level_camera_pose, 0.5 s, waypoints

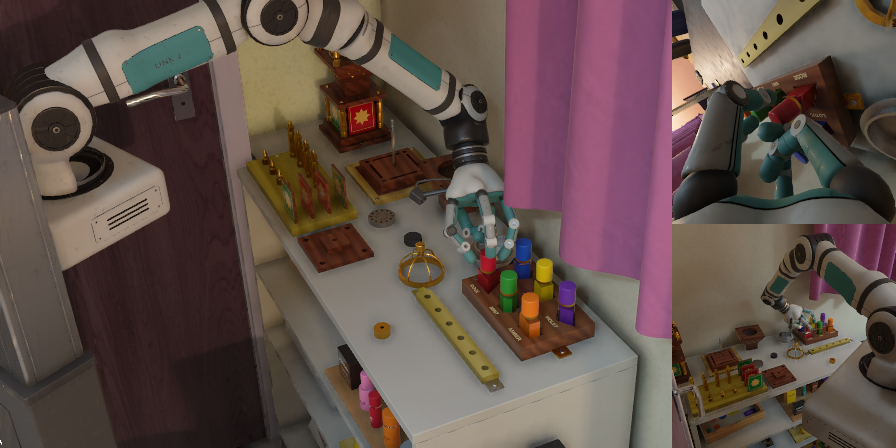R 166 1030 1430, 8 71 -70, 92 23 33, 30, tips 0 -27 146, -22 7 87, -9 -14 111, -15 20 148, -39 -13 146. Base. Camera 1115, -4 55 83, 100 8 0
R542757608508571430592523533030t500500500i500500500m500500500r500500500l500500500 B500500500

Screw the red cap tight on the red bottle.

R541757607518571432586523546032t500501500i501499506m498498493r499501498
